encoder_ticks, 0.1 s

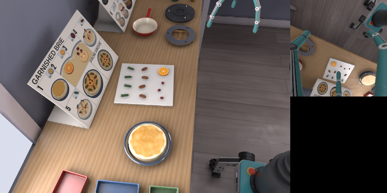R joints 38 130 -3 110 -47 97 103, 368 -382 274, 0 0 -100, 0 100 0, 175, tips 0 -96 200, 83 48 200, -83 48 200. Torso joints 160. Camera 478 433 841, 18 -55 -81, -97 -25 -5
2475,3526,2014,3297,1509,3150,3224,175,0,-96,200,83,48,200,-83,48,200,160

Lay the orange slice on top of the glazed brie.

2474,3527,2016,3298,1510,3150,3225,175,0,-96,200,83,48,200,-83,48,200,160
